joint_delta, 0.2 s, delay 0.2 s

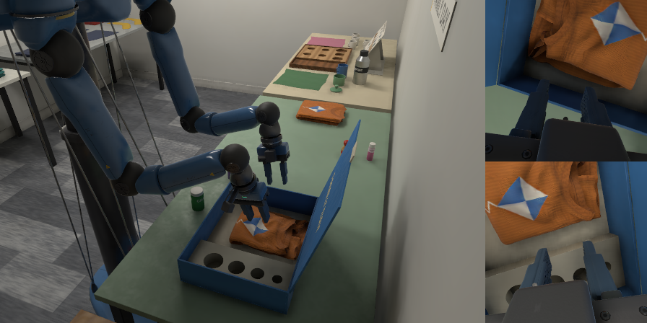R joints -11 12 103 8 -99 -74, 540 -92 165, 23 19 -95, 97 -6 22, 40. L joints -11 12 103 8 -99 -73, 540 97 165, 24 -19 -95, -97 -9 -22, 41. Torso joints 741. Base. Camera 791 -850 881, -31 78 -55, 93 36 -1

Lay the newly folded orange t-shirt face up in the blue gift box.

R530501483540510635500 L521500486531511640500 B500500500
